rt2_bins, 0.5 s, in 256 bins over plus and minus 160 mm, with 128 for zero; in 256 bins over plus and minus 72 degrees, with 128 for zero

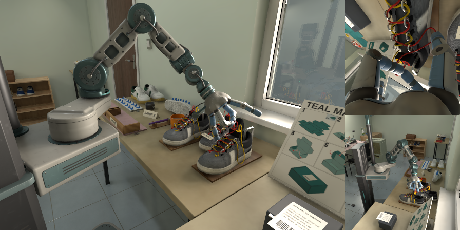R 481 -384 146, 7 -71 -70, 100 9 0, 0, tips 0 -8 127, 98 0 156, 0 8 127, -98 0 156. Base. Camera -229 -583 456, 77 54 -35, 58 -82 0

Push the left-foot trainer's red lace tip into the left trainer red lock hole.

0 128 128 125 128 128 128 255 128 130 125 128 128 128 128 125 124 129 128 128 128 128 128
